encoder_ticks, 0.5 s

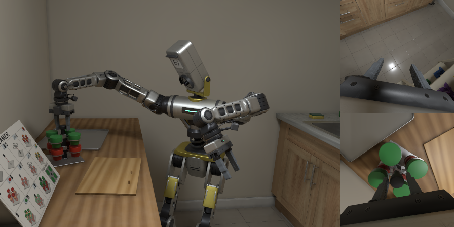R joints -36 125 18 59 -55 86 156, 439 -558 169, -1 0 -100, -15 99 0, 46. L joints 116 25 -119 68 -94 99 113, 572 298 178, 11 58 -81, 98 -19 0, 72. Torso joints 363. Base. Camera 1516 440 607, -90 -36 -24, -38 92 4
1639,3465,2253,2720,1425,3032,3818,46,3367,2328,691,2818,975,3173,3339,72,363,0,0,2048

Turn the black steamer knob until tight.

1650,3476,2262,2700,1426,3063,3812,46,3367,2329,691,2819,975,3172,3340,72,363,0,0,2048
